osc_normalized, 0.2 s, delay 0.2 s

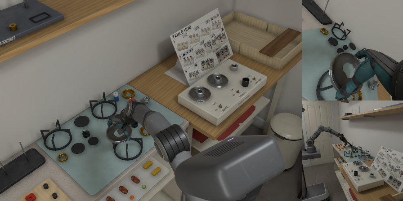R 610 -129 135, 1 0 -100, 100 -3 1, 81, tips 12 -21 98, 18 96 100, 4 96 102. Base. Camera -163 458 1159, 52 -53 -66, -73 -68 -3

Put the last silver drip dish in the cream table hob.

[0.002, 0.003, -0.001, 0.000, 0.000, 0.000, -1.00, 0.000, 0.000, 0.000, 0.000, 0.000, 0.000, 0.000, 0.000, 0.000, -0.031, -0.223, -0.002]
